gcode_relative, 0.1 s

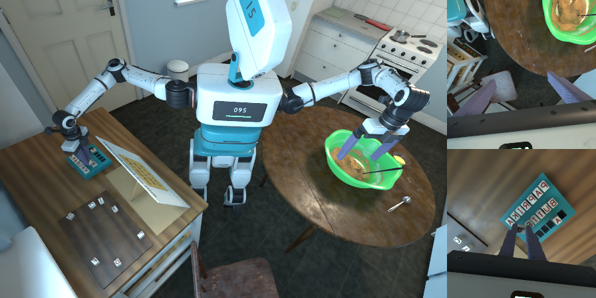R 114 -673 83, 1 1 -100, -99 13 -1, 22. L 337 424 430, 0 0 -100, 0 100 0, 128. Base. Camera 805 -179 1003, -64 14 -75, 7 99 12

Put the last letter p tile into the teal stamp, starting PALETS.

T1 G91 G1 X-24.4 Y-7.6 Z-1.7 A0.0 B0.0 C-7.5 S9.7
